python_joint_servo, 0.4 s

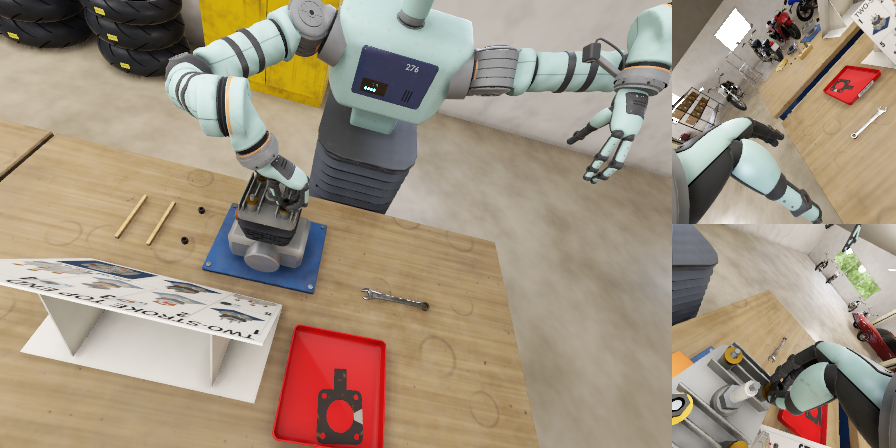R joints 68 53 -31 92 -115 108 105, 518 -168 228, 0 -3 -100, 3 100 -3, 6, tips 13 29 104, 21 48 106, 5 46 104. L joints 134 112 -87 127 -111 100 -167, 391 329 397, 0 0 -100, -100 0 0, 81, tips 13 10 103, 18 -89 104, 3 -90 105. Torso joints 213. Base. Camera 871 -115 665, -60 8 -79, -14 97 20
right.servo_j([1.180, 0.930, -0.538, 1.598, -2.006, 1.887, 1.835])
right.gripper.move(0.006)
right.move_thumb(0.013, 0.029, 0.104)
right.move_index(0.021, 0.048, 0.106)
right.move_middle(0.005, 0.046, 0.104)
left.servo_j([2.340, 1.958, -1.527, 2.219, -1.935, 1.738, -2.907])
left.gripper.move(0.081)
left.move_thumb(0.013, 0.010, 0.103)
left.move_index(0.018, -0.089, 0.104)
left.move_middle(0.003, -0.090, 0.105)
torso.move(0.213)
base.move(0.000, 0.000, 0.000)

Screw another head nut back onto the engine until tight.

right.servo_j([1.073, 0.946, -0.443, 1.867, -2.357, 1.804, 2.630])
right.gripper.move(0.000)
right.move_thumb(0.014, 0.037, 0.102)
right.move_index(0.019, 0.042, 0.104)
right.move_middle(0.005, 0.043, 0.103)
left.servo_j([2.341, 1.956, -1.526, 2.216, -1.937, 1.740, -2.909])
